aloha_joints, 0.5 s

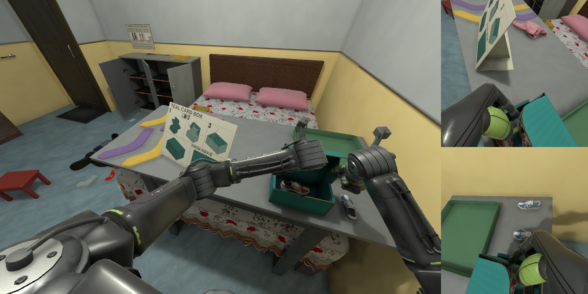R joints 48 26 -35 99 19 -104 139, 604 -208 191, 62 38 -68, 4 -89 -46, 0, tips 15 39 124, 18 53 126, 6 45 63, -10 43 56, -22 42 51. L joints 63 -1 -62 82 19 -109 161, 581 -36 190, 60 -39 -70, -10 -90 42, 0, tips 15 -36 125, 16 -53 126, 7 -45 63, -10 -43 56, -22 -42 51. Torso joints 446. Base. Camera 102 31 624, 70 30 -65, 39 -92 0
[1.098, -0.012, -1.079, 1.435, 0.325, -1.898, 2.815, 0.00, 0.015, -0.036, 0.125, 0.016, -0.053, 0.126, 0.007, -0.045, 0.063, -0.010, -0.043, 0.056, -0.022, -0.042, 0.051, 0.839, 0.455, -0.620, 1.732, 0.332, -1.817, 2.430, 0.00, 0.015, 0.039, 0.124, 0.018, 0.053, 0.126, 0.006, 0.045, 0.063, -0.010, 0.043, 0.056, -0.022, 0.042, 0.051, 0.446, 0.000, 0.000, 0.000]

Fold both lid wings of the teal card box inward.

[1.052, 0.044, -1.136, 1.556, 0.253, -1.889, 2.845, 0.00, 0.014, -0.052, 0.119, 0.019, -0.036, 0.120, 0.007, -0.044, 0.063, -0.010, -0.043, 0.056, -0.021, -0.042, 0.050, 0.766, 0.497, -0.624, 1.822, 0.298, -1.720, 2.426, 0.00, 0.021, 0.052, 0.120, 0.019, 0.039, 0.120, 0.006, 0.045, 0.062, -0.010, 0.042, 0.056, -0.022, 0.041, 0.052, 0.446, 0.000, 0.000, 0.000]
